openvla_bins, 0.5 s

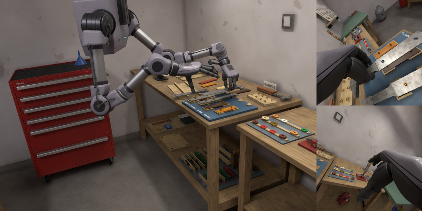R 196 -99 1113, 62 69 37, 78 -58 -22, 96, tips 15 -12 123, 26 105 124, 5 106 125, -16 106 122, -40 102 103. L 413 -101 1531, 8 93 37, -36 -32 88, 18, tips 15 -30 124, 22 -63 125, 5 -63 126, -12 -43 56, -28 -40 50. Base. Camera 606, -8 -93 -36

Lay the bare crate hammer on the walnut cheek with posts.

128 128 128 128 128 128 255 128 128 128 128 128 128 128 128 128 128 128 128 128 128 128 135 132 116 127 127 128 8 128 128 128 128 128 128 128 128 128 128 128 128 128 128 128 128 128 128
